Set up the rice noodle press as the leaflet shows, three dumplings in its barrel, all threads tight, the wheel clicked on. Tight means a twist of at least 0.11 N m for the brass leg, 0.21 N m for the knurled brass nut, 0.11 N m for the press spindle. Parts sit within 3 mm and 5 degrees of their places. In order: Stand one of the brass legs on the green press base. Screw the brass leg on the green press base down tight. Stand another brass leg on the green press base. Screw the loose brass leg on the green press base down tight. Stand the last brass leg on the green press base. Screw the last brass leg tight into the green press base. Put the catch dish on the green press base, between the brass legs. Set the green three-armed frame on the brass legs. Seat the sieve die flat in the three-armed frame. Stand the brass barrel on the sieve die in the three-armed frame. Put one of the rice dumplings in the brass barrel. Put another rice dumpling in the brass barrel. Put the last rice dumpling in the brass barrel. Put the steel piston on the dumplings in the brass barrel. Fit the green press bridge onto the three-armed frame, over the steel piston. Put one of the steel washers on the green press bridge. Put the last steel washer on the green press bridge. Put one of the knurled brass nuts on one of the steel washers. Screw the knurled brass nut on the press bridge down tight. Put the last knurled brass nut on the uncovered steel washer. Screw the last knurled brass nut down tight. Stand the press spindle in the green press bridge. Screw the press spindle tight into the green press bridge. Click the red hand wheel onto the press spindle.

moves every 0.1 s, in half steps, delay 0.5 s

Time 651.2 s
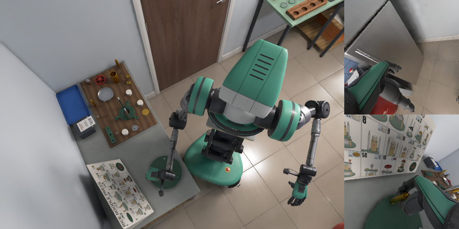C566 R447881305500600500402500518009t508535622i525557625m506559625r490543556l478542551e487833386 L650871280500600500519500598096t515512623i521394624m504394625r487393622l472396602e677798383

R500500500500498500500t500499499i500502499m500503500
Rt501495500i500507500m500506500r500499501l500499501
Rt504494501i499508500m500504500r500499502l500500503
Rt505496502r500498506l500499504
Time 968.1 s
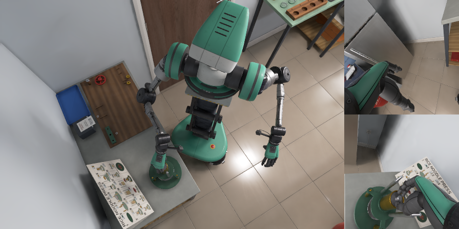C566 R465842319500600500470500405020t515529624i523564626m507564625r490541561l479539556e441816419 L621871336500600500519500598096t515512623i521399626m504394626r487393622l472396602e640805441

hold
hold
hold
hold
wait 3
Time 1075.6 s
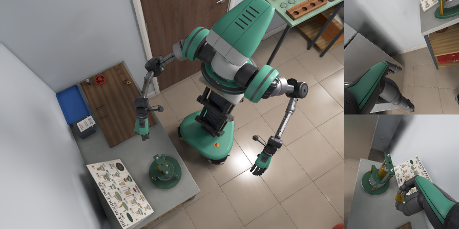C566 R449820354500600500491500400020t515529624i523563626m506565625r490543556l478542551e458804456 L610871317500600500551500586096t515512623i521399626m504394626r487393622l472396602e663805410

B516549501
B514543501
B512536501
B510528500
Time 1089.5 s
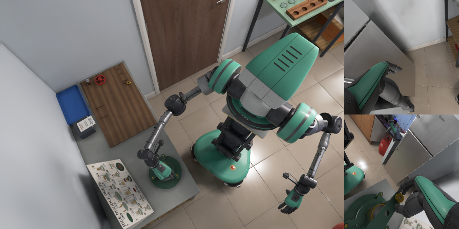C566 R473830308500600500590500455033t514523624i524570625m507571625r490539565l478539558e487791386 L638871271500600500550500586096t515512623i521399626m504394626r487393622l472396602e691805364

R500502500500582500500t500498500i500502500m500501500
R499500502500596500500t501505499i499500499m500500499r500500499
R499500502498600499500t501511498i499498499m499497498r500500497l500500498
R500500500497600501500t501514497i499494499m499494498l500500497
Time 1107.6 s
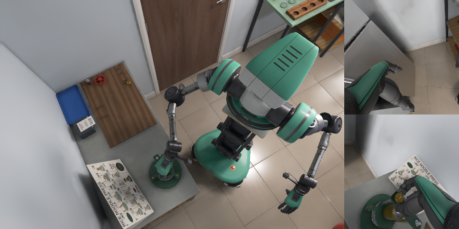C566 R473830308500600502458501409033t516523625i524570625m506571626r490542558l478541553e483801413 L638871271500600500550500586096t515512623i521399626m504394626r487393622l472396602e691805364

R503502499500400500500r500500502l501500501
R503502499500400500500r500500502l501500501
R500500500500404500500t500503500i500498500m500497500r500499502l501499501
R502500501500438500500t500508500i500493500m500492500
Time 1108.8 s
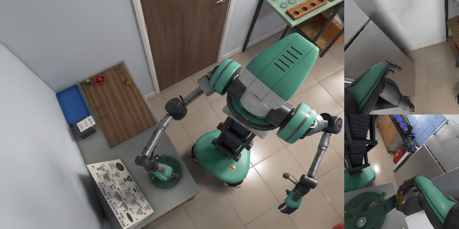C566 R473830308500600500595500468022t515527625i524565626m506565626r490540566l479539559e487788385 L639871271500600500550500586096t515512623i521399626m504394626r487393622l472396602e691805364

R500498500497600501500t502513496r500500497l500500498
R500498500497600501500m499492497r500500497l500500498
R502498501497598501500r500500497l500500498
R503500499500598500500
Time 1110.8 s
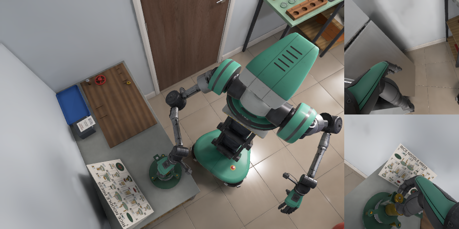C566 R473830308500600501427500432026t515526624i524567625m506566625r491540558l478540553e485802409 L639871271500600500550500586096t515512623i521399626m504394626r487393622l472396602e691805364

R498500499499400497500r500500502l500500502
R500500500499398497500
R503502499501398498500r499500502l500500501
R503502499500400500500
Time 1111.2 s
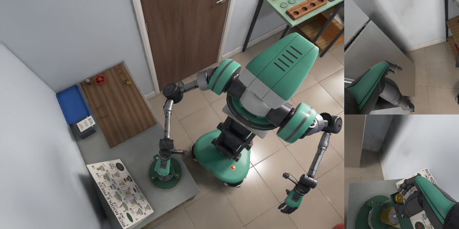C566 R473830308499600501495501400033t515523624i524571625m506571625r491539562l479539556e482798413 L639871271500600500550500586096t515512623i521399626m504394626r487393622l472396602e691805364

R503500499500404500500t500502500i500498500m500498500
R502498501503438499500t500507500i500493500m500492500r500501501
R502498501502480501500t500503500i500497500m500498500
R499500502502502501500t500506499i500498499m500498499r500501499l500500499
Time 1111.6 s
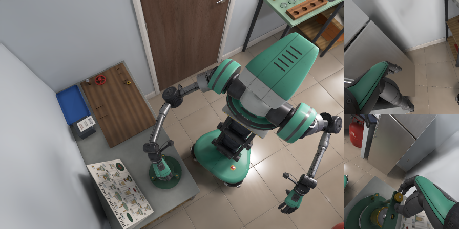C566 R473830308500600500565500424033t515523624i523571625m507571625r491539564l479539559e483794398 L638871271500600500550500586096t515512623i521399626m504394626r487393622l472396602e691805364

R498500504500512500500t500499500i500497500m500497500r500501500
R498500499500544500500m500495500
R498502499500580500500i500499500m500501500r500500501l500500501e477540588
R499500502500596500500t501505499m500499499r500499500l501500500
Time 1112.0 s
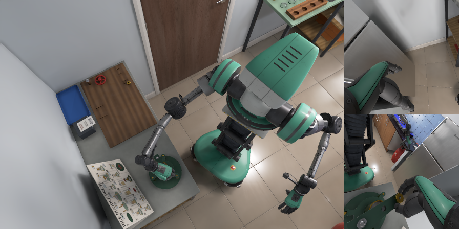C566 R473830308500600500595500470026t515526624i523567625m507567625r490540566l479539560e487788384 L639871271500600500550500586096t515512623i521399626m504394626r487393622l472396602e691805364

R498498504498600499500t501511498i499498499m499497498r500500497l501500498
R499498502498600499500t501514497i499495499m499494498
R500498500498600499500t501511497i499494498r500500497l501500497
R503500499497600501500t502511497i499491498m500494498r500500497l501500497
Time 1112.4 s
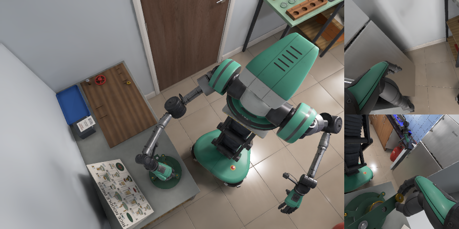C566 R473830307500600500586501449024t515526624i524565626m507565626r490541566l478539559e484792394 L639871271500600500550500586096t515512623i521399626m504394626r487393622l472396602e691805364

R503500499499598502500
R503498499500598500500r500500497l500500498
R503500499500598500500r500500497l500500498
R503500499499600502500
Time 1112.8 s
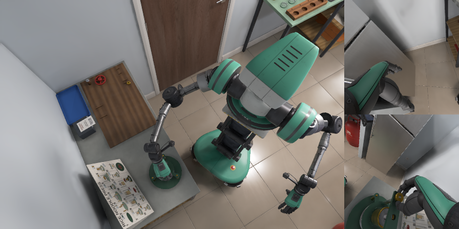C566 R473830308500600501528501404020t514531624i524567625m506565625r490541563l479539557e482797411 L638871271500600500550500586096t515512623i521399626m504394626r487393622l472396602e691805364

R501500498501600503500t504512497r500501497l500501498
R501500498501600503500e525512424
R501500498501596503500
R501498498502562501500
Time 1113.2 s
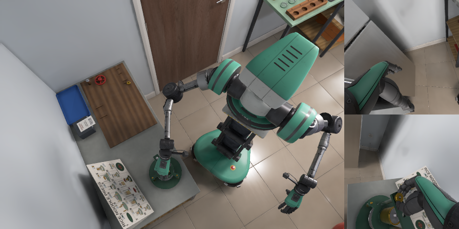C566 R473830308501600501455501410019t513531624i524565625m506564624r490540560l479539554e483800413 L639871271500600500550500586096t515512623i521399626m504394626r487393622l472396602e691805364

R501498498502524501500t505513497r500501499l500501499
hold
hold
Rt507513497m500495499r499501499
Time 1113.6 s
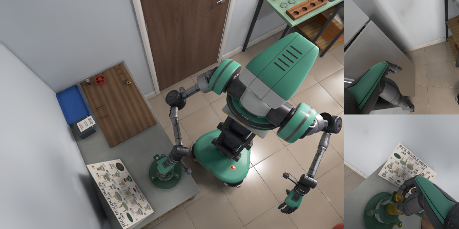C566 R473830308500600499406500465019t513530624i524565625m506563624r490541557l479540552e488804398 L639871271500600500550500586096t515512623i521399626m504394626r487393622l472396602e691805364

R500500500502498501500t507515495i498492497m500494498
R500500500502482501500t508525490i498487495m500489496r500501500
R500500500501468498500t507525491
R501500498499472497500t502509498i500495499m500496499
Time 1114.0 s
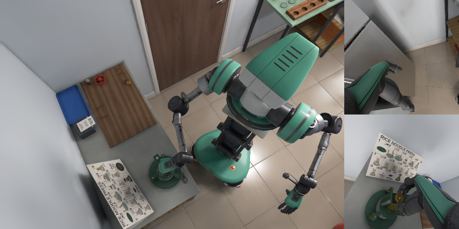C566 R473830308500600499401500483019t512530624i524565625m506564624r490542557l478541551e490804395 L638871271500600500550500586096t515512623i521399626m504394626r487393622l472396602e691805364

R499500497500486500500t498499500i500500501m500501500
R502500496500494500500t497498500i500501500m500503500
R502500496500490500500t498498500i500502500m500504500r500499500
R501502498500454500500t499498500i500502500m500503500
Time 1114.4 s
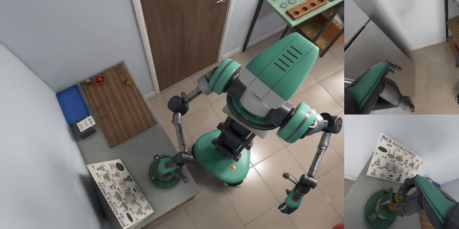C566 R473830308499600500403500474018t514531624i524565625m506563625r490543556l478541551e488804398 L639871271500600500550500586096t515512623i521399626m504394626r487393622l472396602e691805364

R499502502501416498500t500495500i500505500m500505500r500499501l500500501e472482566
R498500504501396498500t501494500i500503500m500505500r500499504l500500503
R498498504498392499500t502496500m500504500l500499503
R497498501496392498500m500501500r500497504l501498505
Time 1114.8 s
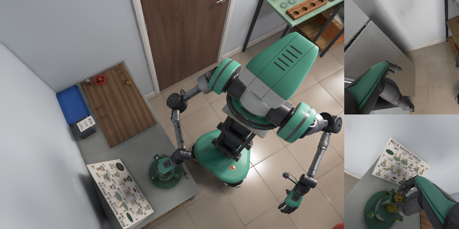C566 R473830308500600500407500464022t513528624i524567626m506565625r490543556l478541551e488803400 L639871271500600500550500586096t515512623i521399626m504394626r487393622l472396602e691805364

R496498500499398497500r500499505l500499503
R496498498498432499500l500500503
R499498497496472498500r500501503l500500502
hold
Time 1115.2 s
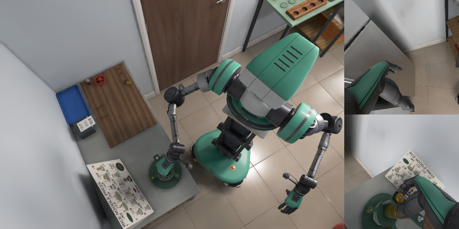C566 R473831308500600502446501416033t513523624i524571625m506571625r490541559l478541553e483799413 L639871271500600500550500586096t515512623i521399626m504394626r487393622l472396602e691805364

Rr500500502l500500501
Rl500500501
hold
Rl501499501
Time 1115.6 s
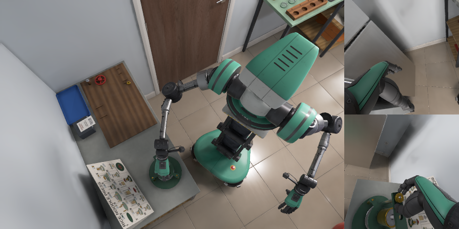C566 R473831308499600500504500400033t515523624i524570625m506571625r491540564l478540557e481797414 L638871271500600500550500586096t515512623i521399626m504394626r487393622l472396602e691805364

hold
hold
hold
hold
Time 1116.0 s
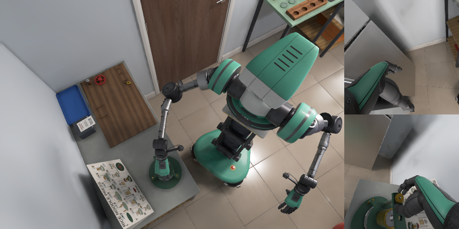C566 R473831308500600500505500400033t515523624i524570625m506571625r491540566l479539559e481797414 L639871271500600500550500586096t515512623i521399626m504394626r487393622l472396602e691805364

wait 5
Rt500505500i500495500m500496500
hold
R498500499500502500500i500494500m500496500
Rt500504500i500494500m500496500
R500498500500504500500t500499500i500494500m500496500
Ri500500499m500496500
R500500500500504500500i499500499m500495500
Rt501513497i498492498m500495498r499500499l500500499
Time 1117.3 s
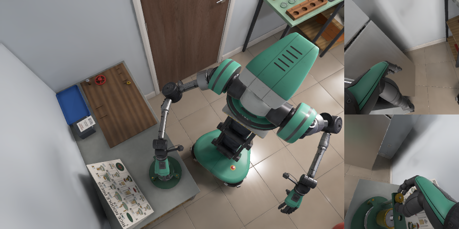C566 R473831308500600500505500400026t515526624i524566626m506568625r491540566l479539559e481797414 L639871271500600500550500586096t515512623i521399626m504394626r487393622l472396602e691805364

R501500503500504500500t502525492i498485496m499491495r500500497l500500498
R499500502502506501500t503525492m499490495l501500497
R499500502502510501500r500500497
R500498500500516500500r500500497l501501497
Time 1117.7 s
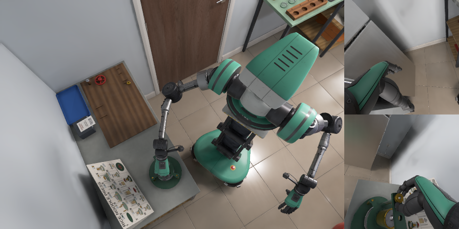C566 R473831307500600500502500400024t515526624i524564626m506564625r491540566l479539559e481797414 L639871271500600500550500586096t515512623i521399626m504394626r487393622l472396602e691805364

R500500500500520500500i497486496
R499500502500520500500r500500497l500500498
R499500502500520500500i497487496r500500497l500500498
R499500502500522500500
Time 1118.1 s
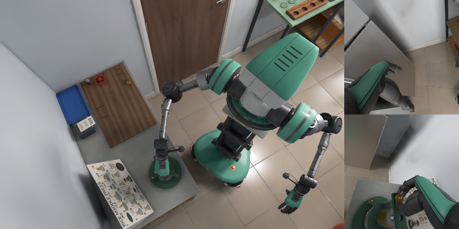C566 R473831307500600500498500400019t515529624i525562626m506563625r491540564l479539557e481797414 L639871271500600500550500586096t515512623i521399626m504394626r487393622l472396602e691805364

R500500500500522500500i497487495r500501497l500501498
R500500500500518500500t506522493
R499500502500512500500t507525491i496485494m500488495
Rt509529489i496484493m500487494r499501499l500501499
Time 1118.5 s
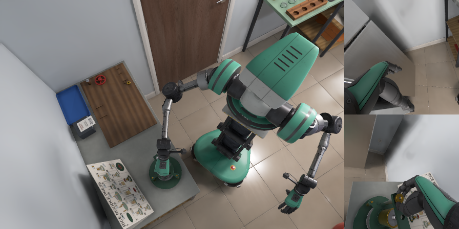C566 R473831307500600500484500401019t513529624i525562626m506563625r491540561l479540554e482798415 L639871271500600500550500586096t515512623i521399626m504394626r487393622l472396602e691805364

R497500501502500501500t509531487i496482492m500485493
Rr499501499
Rt509531487i496482493r500501499l500501499
Rr500502499
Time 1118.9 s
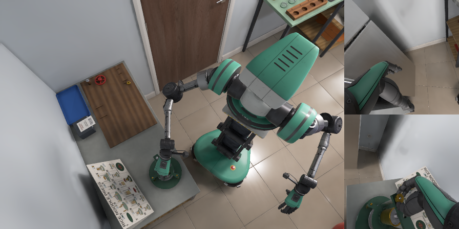C566 R473831307500600499470500405018t511529624i525561626m505563625r491540557l479540552e482799415 L639871271500600500550500586096t515512623i521399626m504394626r487393622l472396602e691805364

R500498500500502500500
R500498500500508500500
R500500500500516500500
R500500500500520500500
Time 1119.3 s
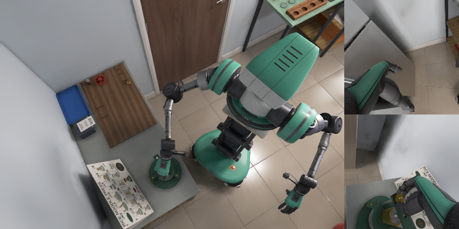C566 R473831307500600500469500405017t512530624i525561625m506563624r490542556l478542551e482799414 L639871271500600500550500586096t515512623i521399626m504394626r487393622l472396602e691805364

R500500500500520500500t510531487i495481492m500486494
R500500500500520500500
R499500502502520501500
R499500502502520501500
R499500502500520500500
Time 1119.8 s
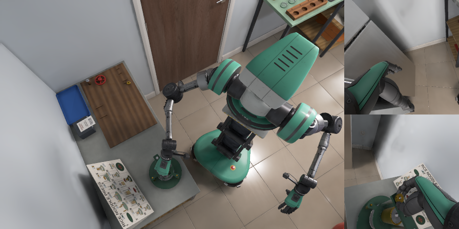C566 R473831307500600500460500409017t512530623i525561625m506563624r490543556l478542551e482799414 L639871271500600500550500586096t515512623i521399626m504394626r487393622l472396602e691805364

R499500502500520500500
R499500502500520500500
R499500502502520501500
R499500502502520501500
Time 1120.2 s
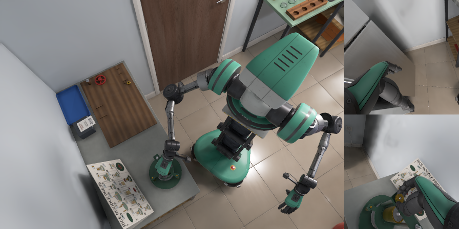C566 R473831307500600500447500415018t514529624i524561625m506563625r490543556l478542551e483800412 L639871271500600500550500586096t515512623i521399626m504394626r487393622l472396602e691805364

R499500502500514500500
hold
hold
hold
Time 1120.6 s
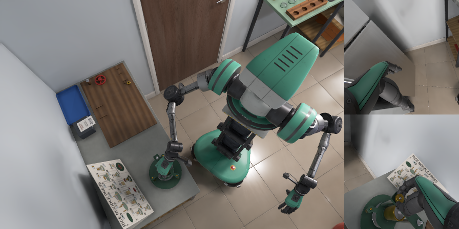C566 R473831307500600500435500424018t514530624i524561625m506563625r490543556l478542551e484801410 L639871271500600500550500586096t515512623i521399626m504394626r487393622l472396602e691805364

hold
R499500502500482500500e493490512
R499500502500466500500t507524492i497485495m499489496
R499500502500472500500t502508498i499495499m500496499
R499500502500486500500t498500500i501500500m500501500
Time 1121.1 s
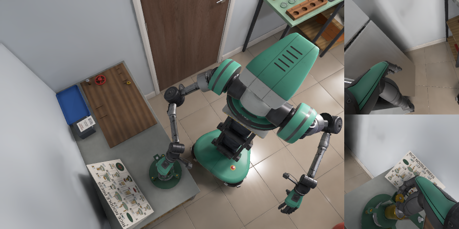C566 R473831307500600500430500428018t514530624i524561625m506563625r490543556l478542551e484802409 L639871271500600500550500586096t515512623i521399626m504394626r487393622l472396602e691805364

R499500502500494500500t497499500i500501500m501502500
R500500500501492498500t498498500i500501500m501502500
R500500500500478500500t498498499i499502499m500502499
R497498501500466500500t501505499i499495498m500498499r500497510l501497509
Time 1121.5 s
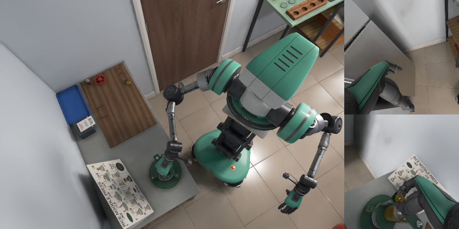C566 R473831307500600500443500418019t517529624i524562626m505563625r490543556l478542551e483800412 L639871271500600500550500586096t515512623i521399626m504394626r487393622l472396602e691805364

R497498501500476500500t502517496i499490497m500493498r500498508l501497507
R500498500498494499500t503528492i498484496m499487496r500499504l500499504
Rt503534487i497481494m499485494r500500497l500500498
R500500500500504500500t503530489i497483494m499488495r500500497
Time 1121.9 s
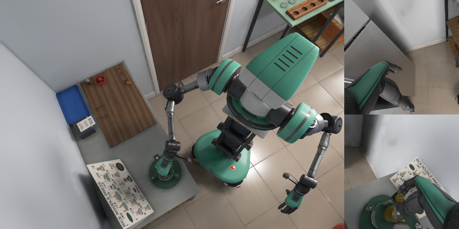C566 R473831307500600500452500412024t515526624i524564626m506566625r490543556l478542551e483799413 L639871271500600500550500586096t515512623i521399626m504394626r487393622l472396602e691805364

R500500500t501523492i497486495m500491496r500500497l501501498
R500500500500504500500t502526490i497485494m500489495r500501497l501501498
R500500500500504500500t502527489l501501498
R500500500500504500500t502528489i498484494r500501497l500500498
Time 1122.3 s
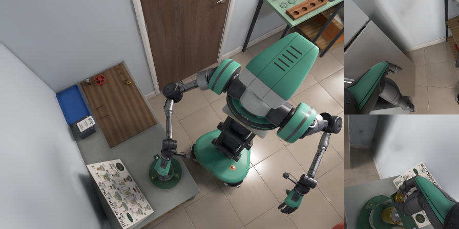C566 R473831308500600500461500408019t515529624i524563626m506563624r490541562l478540556e482799414 L639871271500600500550500586096t515512623i521399626m504394626r487393622l472396602e691805364

R500500500500510500500m500488495l500501498
R500500500500518500500t503529489
R500500500500520500500t503529488r499501499l500501499
R500500500500520500500
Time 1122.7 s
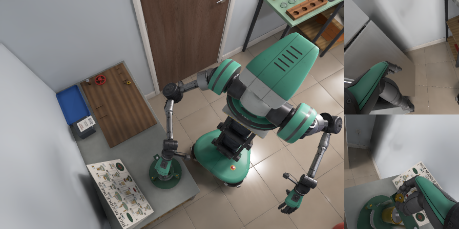C566 R473831308500600500458500409019t515529624i524563625m506563624r490541558l479540553e482799414 L639871271500600500550500586096t515512623i521399626m504394626r487393622l472396602e691805364

R500500500500520500500
R500500500500520500500t506526490i496486495m499488495r500501499
R498500499500520500500t506522493i496488496m499489496
R498500499502520501500t508522492m499488495
